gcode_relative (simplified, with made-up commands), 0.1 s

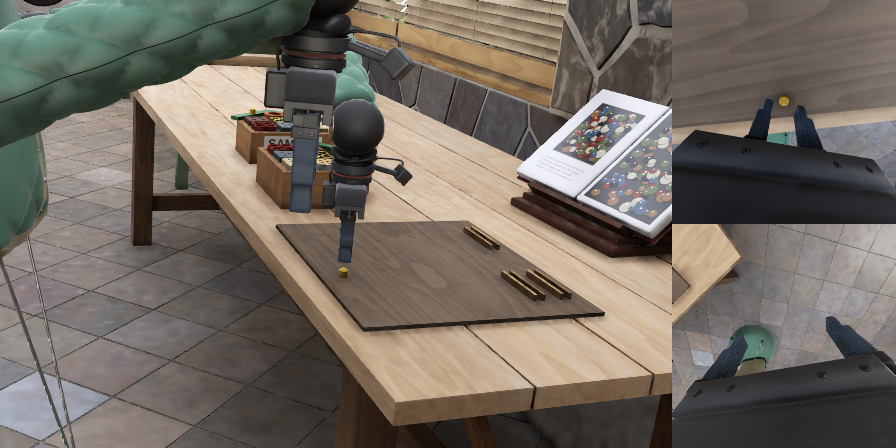R 639 -540 1076, 0 0 -100, 0 -100 0, 110. L 702 -41 834, 0 0 -100, 0 -100 0, 31. Camera 662 -1408 1310, 2 95 -30, 100 1 9

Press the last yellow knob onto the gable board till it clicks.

T2 G91 G1 X0.0 Y-0.3 Z-6.8
